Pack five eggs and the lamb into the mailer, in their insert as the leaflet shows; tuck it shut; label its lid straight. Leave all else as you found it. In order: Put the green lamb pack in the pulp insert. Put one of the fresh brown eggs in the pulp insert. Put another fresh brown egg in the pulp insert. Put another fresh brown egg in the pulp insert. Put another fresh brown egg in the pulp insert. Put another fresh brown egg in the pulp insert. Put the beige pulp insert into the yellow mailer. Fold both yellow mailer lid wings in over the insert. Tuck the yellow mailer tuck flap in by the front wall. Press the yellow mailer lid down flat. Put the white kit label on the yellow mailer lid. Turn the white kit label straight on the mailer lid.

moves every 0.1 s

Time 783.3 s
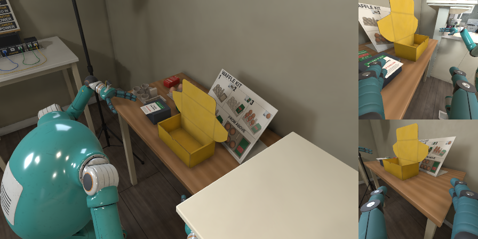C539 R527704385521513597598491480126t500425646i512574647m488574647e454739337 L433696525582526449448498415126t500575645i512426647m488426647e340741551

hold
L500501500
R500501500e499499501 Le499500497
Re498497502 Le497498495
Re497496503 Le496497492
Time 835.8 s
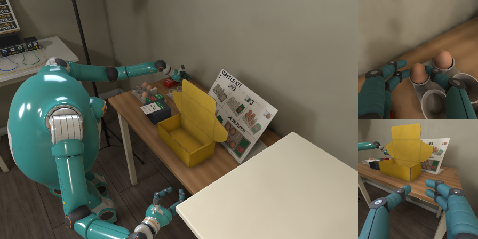C539 R500704394546513588589491455028t500477645i512522647m488522647e412720379 L519717617575562523512521403033t500523646i512469647m488477647e402688589

L499476500e500494503
L494468499e496495506
L486470498500499500500
L472472497500497500500
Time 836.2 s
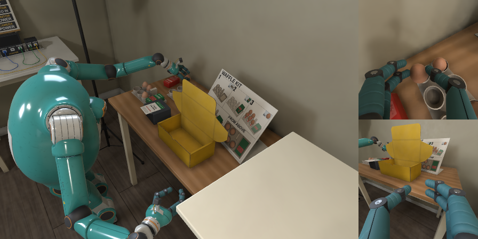C539 R500704394546513588589491455028t500477645i512522647m488522647e412720379 L515704616575562524513521403033t500523646i512469647m488477647e400686592

L460476494500496500500
L453480494500496500500
L451481494500496500500
L450485493499496500500e464508513
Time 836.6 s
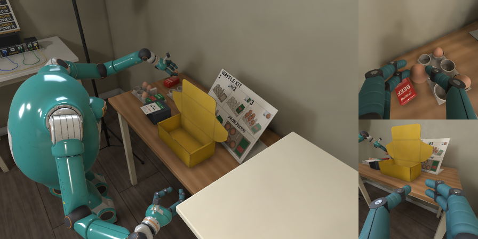C539 R500704394546513588589491455028t500477645i512522647m488522647e412720379 L495695614574561529519522404033t500523646i512469647m488477647e385689600

L450488492499496501500
L449492492500495501500
L448494493500495500500
L447499493499496500500e459507506
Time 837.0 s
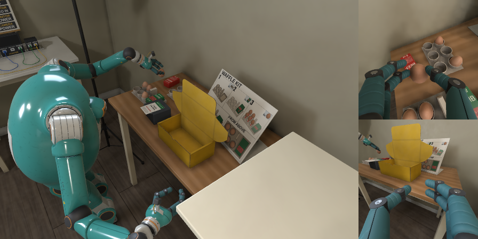C539 R500704394546513588589491455028t500477645i512522647m488522647e412720379 L472692611572561534526522406033t500523646i512469647m488477647e368691605

L448503493499496501500e458507503
L448507492500495501500e456506501
L449509493500495500500e454505498
L450514493500496501500e453506495
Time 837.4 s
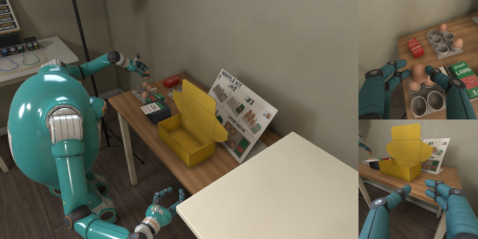C539 R500704394546513588589491455028t500477645i512522647m488522647e412720379 L450695608569561538532521408033t500523646i512469647m488477647e349694605

L454515494500496501500e454506492
L462514495500496500500
L473511496
L486506498
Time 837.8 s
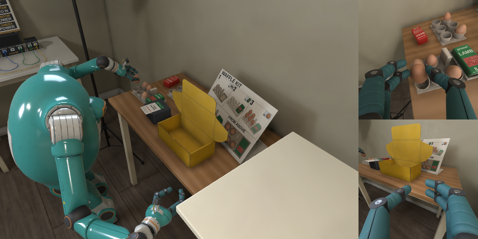C539 R500704394546513588589491455028t500477645i512522647m488522647e412720379 L435700606567561541536522409033t500523646i512469647m488477647e332696602

L496502500
L500501500500499501500
L500500500
hold
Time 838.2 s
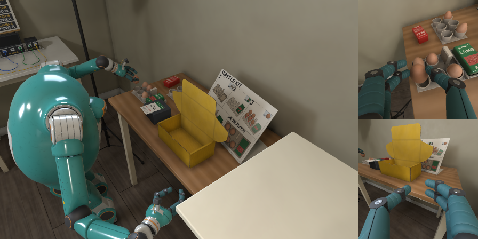C539 R500704394546513588589491455028t500477645i512522647m488522647e412720379 L435700606567562542536522409033t500523646i512469647m488477647e331696601

L500502500
L500511500
L500519500
L499521500
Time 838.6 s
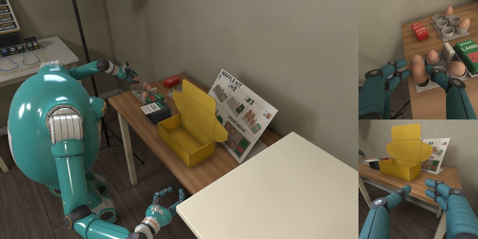C539 R500704394546513588589491455028t500477645i512522647m488522647e412720379 L435706606567562542536522409033t500523646i512469647m488477647e330698600

L499519500
L500518499
L500518500
L500517500
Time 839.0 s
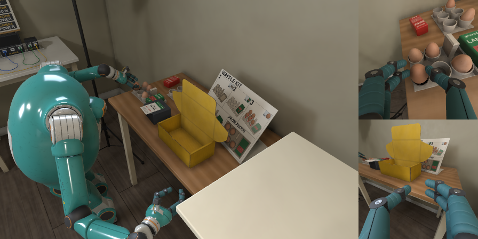C539 R500704394546513588589491455028t500477645i512522647m488522647e412720379 L435714606566562542536522410033t500523646i512469647m488477647e327701597

L500515500e495509492
L500509500
hold
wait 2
Lt500500499m500501500
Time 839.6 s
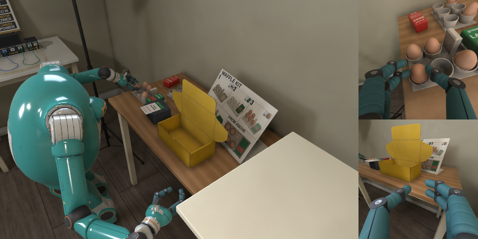C539 R500704394546513588589491455028t500477645i512522647m488522647e412720379 L435717606567562542536522409033t500523646i512469647m488477647e326704595

Lt500499500m500501500
Lt500501500i500498500m500498500
Lt500502500i500497500m500498500
Lt500504500i500495500m500496500
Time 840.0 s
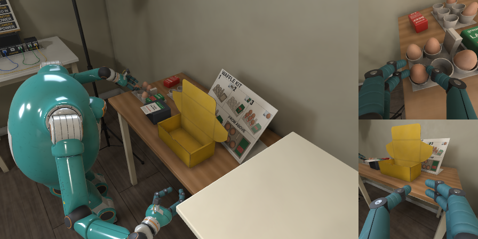C539 R500704394546513588589491455028t500477645i512522647m488522647e412720379 L435717606567562542536522410036t500525647i512467647m488475647e326704595

Lt500508500i500495500m500494500
Lt500506499i500498500m500495499
Li500502500
Lt500501499i500505500
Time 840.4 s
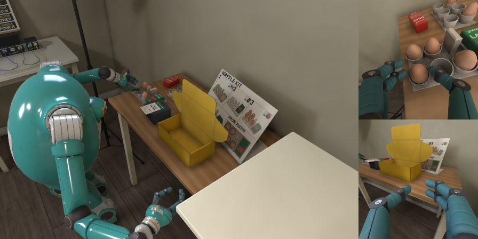C539 R500704394546513588589491455028t500477645i512522647m488522647e412720379 L435717606567562542536522410047t500531646i512464647m488470647e326704595

Li500506500
L500494500
L500482500
L505474500499502500500
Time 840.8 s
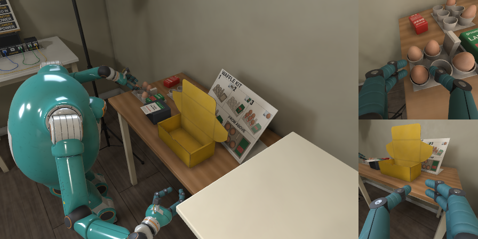C539 R500704394546513588589491455028t500477645i512522647m488522647e412720379 L435714606567562542536522409045t500531645i512469647m488470647e327702596

L515473500499504500500
L529478500500506500500
L543486500500506500500
L551492499500506500500e550501507
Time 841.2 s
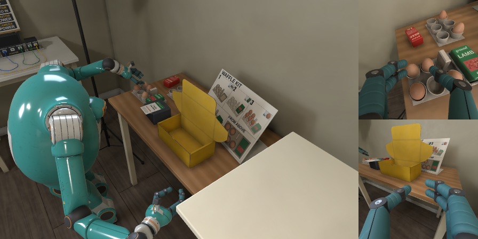C539 R500704394546513588589491455028t500477645i512522647m488522647e412720379 L447704606569562536530521407045t500531645i512470647m488470647e340698602

L554494499500505500500e552502502
L554496499500505499500e550500500
L554497499500504499500e548498497
L554499498500504500500e548497494
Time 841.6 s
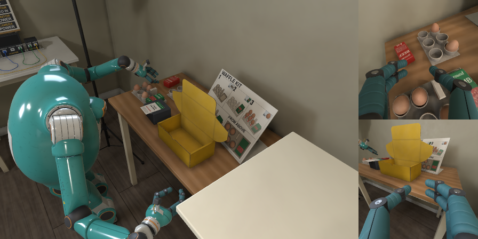C539 R500704394546513588589491455028t500477645i512522647m488522647e412720379 L470703605572562531523521405045t500531645i512470647m488470647e362698602

L554497499500504499500e547494492
L554501499500504499500e544494490
L554502499500504500500e544492488
L554502499500504500500e544490486
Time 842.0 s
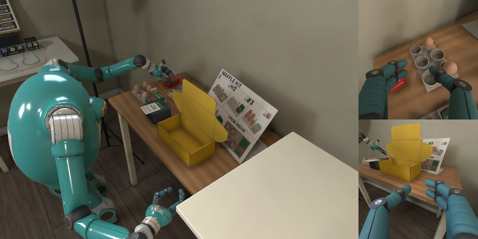C539 R500704394546513588589491455028t500477645i512522647m488522647e412720379 L494702605574562527517521404045t500531645i512470647m488470647e382695598

L554503499500505499500e542488484
L553505499500505499500e541486482
L552506500500505499500e541483480
L545510500500506499500
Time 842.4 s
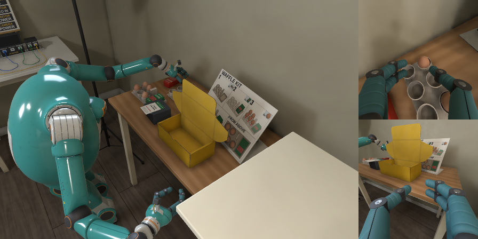C539 R500704394546513588589491455028t500477645i512522647m488522647e412720379 L517704604576562521510521403045t500531645i512470647m488470647e400688591

L534511500500506499500
L520509500500504499500
L508505500500502500500
hold
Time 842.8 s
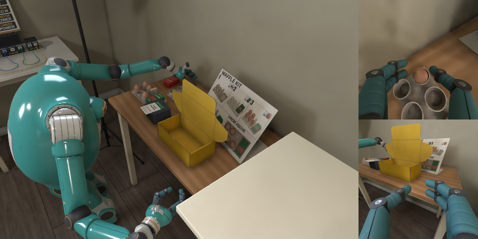C539 R500704394546513588589491455028t500477645i512522647m488522647e412720379 L527707603577562516504521402045t500531645i512470647m488470647e408684586

hold
L500501501
L500501501
hold
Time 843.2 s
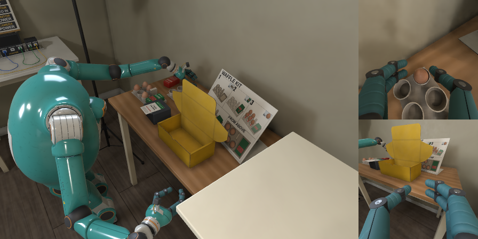C539 R500704394546513588589491455028t500477645i512522647m488522647e412720379 L527707604577562516504521402045t500531645i512470647m488470647e408684586

L501504500t500501500i500499500m500499500
L504511501
L506516501
L504516500t500501500i500499500m500499500
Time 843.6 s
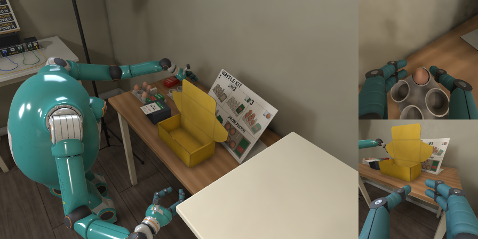C539 R500704394546513588589491455028t500477645i512522647m488522647e412720379 L528711604577562516504521402046t500532645i512469647m488469647e410684584

L501515500
L499515501
L500511500
hold
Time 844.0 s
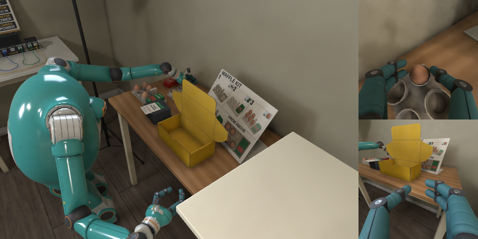C539 R500704394546513588589491455028t500477645i512522647m488522647e412720379 L529717604577562516504521402047t500533645i512469647m488469647e410686583

hold
hold
Lt500490500m500510500
hold
Lt500491500m500509500
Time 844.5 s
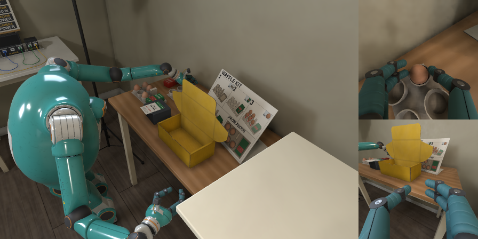C539 R500704394546513588589491455028t500477645i512522647m488522647e412720379 L529717604577562516504521402038t500526646i512469647m488474647e410686583

hold
Lt500496500m500504500
Lt500495499m500507499
Lt500494499m500509499
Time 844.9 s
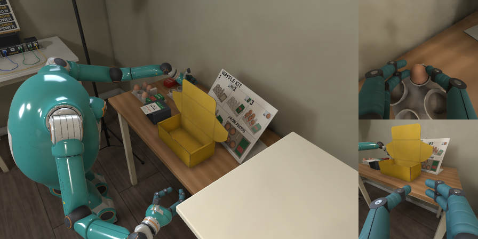C539 R500704394546513588589491455028t500477645i512522647m488522647e412720379 L529717604577562516504521402034t500523646i512469647m488476647e410686583

Lt500494499m500511498
Lt500493498m500513497
Lm500514495
hold
